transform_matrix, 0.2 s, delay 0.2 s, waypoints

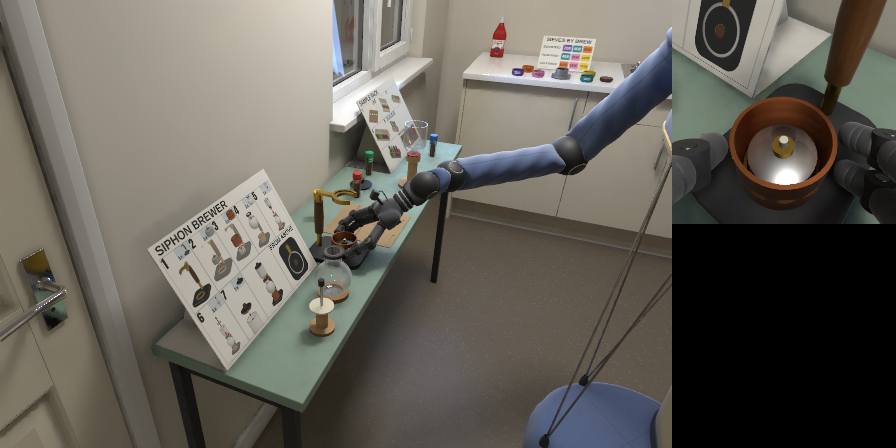R 869 158 47, 66 46 -59, 58 -82 0, 80, tips 0 -53 176, 15 49 178, -15 49 178. Base. Camera 423 1225 775, 36 -79 -50, -91 -41 0
matrix: 0.480 0.576 0.662 0.869 0.342 -0.818 0.463 0.158 0.808 0.004 -0.589 0.047; gripper: 0.080; thumb: 0.000 -0.053 0.176; index: 0.015 0.049 0.178; middle: -0.015 0.049 0.178
base: 0.000 0.000 0.000

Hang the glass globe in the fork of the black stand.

matrix: 0.480 0.573 0.665 0.833 0.340 -0.820 0.461 0.142 0.809 0.005 -0.588 0.067; gripper: 0.123; thumb: 0.000 -0.073 0.177; index: 0.015 0.072 0.178; middle: -0.015 0.072 0.178
base: -0.001 0.000 0.000
